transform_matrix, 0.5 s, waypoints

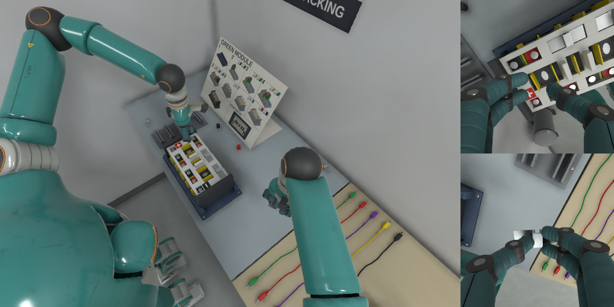R 509 -122 187, 1 0 -100, 49 -87 0, 8, tips 0 -12 145, 12 13 146, -12 12 146. L 412 252 185, 0 -1 -100, -45 -89 1, 21, tips 0 19 145, 12 -18 146, -12 -18 146. Base. Camera 296 -215 770, 28 46 -84, 84 -55 -2
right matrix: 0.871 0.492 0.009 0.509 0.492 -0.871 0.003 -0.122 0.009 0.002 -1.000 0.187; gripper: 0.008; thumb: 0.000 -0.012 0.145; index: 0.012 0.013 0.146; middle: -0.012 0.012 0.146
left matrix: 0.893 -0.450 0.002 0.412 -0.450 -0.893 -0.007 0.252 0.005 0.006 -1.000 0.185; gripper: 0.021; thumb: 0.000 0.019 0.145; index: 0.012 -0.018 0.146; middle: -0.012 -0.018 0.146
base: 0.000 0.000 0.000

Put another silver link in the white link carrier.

right matrix: 0.870 0.492 0.010 0.509 0.492 -0.870 0.002 -0.121 0.010 0.003 -1.000 0.187; gripper: 0.000; thumb: 0.000 -0.003 0.142; index: 0.012 0.006 0.144; middle: -0.012 0.006 0.144
left matrix: 0.893 -0.450 0.001 0.412 -0.450 -0.893 -0.007 0.252 0.004 0.006 -1.000 0.185; gripper: 0.020
base: 0.016 -0.001 0.277
